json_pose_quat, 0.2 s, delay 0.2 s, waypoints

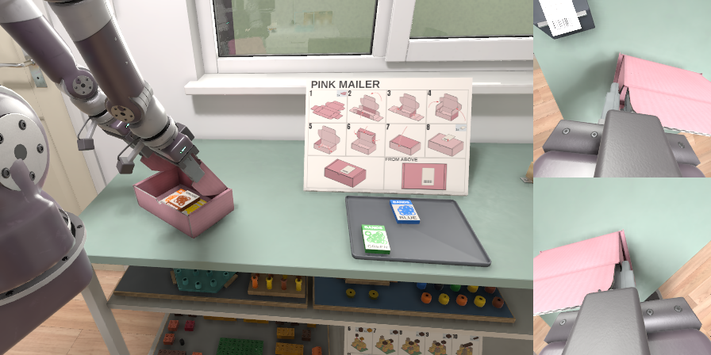R 449 -64 148, 46 -9 -88, -22 -98 -2, 2. L 481 124 150, 47 -8 -88, -12 -99 3, 13. Base. Camera -24 -525 524, 73 44 -52, 49 -87 -4
{"right": {"position": [0.449, -0.064, 0.148], "rotation": [0.018, 0.964, -0.109, 0.241], "gripper": 0.002}, "left": {"position": [0.481, 0.124, 0.150], "rotation": [0.027, 0.968, -0.056, 0.244], "gripper": 0.013}, "base": [0.000, 0.000, 0.000]}

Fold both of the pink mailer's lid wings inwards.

{"right": {"position": [0.450, -0.064, 0.148], "rotation": [0.016, 0.964, -0.110, 0.242], "gripper": 0.000}, "left": {"position": [0.473, 0.130, 0.159], "rotation": [0.028, 0.968, -0.058, 0.242]}, "base": [0.000, 0.000, -0.001]}
